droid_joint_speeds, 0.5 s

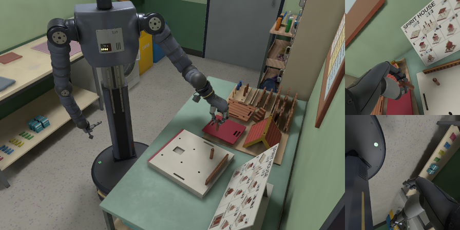R joints -6 13 -98 24 -83 32 -103, -157 -173 558, -63 68 -39, -27 -65 -71, 96, tips 15 -12 123, 21 106 124, 4 106 125, -13 107 122, -28 104 102. L joints 19 33 -8 105 1 -99 58, 532 421 1022, 2 5 -100, -59 -80 -5, 7, tips 16 -34 124, 24 -56 125, 7 -56 126, -10 -43 56, -22 -42 50. Torso joints 844. Base. Camera 1388 -75 1821, -75 23 -62, 29 96 1

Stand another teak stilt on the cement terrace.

[0.00, 0.00, 0.00, 0.00, 0.00, 0.00, 0.00, 0.00, 0.000, 0.000, 0.000, 0.000, 0.000, 0.000, 0.000, 0.000, 0.000, 0.000, 0.000, 0.000, 0.000, 0.000, 0.000, 0.30, -0.32, -0.36, -0.55, -0.15, 0.39, -0.05, 1.00, 0.000, 0.000, 0.000, 0.000, 0.000, 0.000, 0.000, 0.000, 0.000, 0.000, 0.000, 0.000, 0.000, 0.000, 0.000, 0.000, 0.000, 0.000, 0.000]
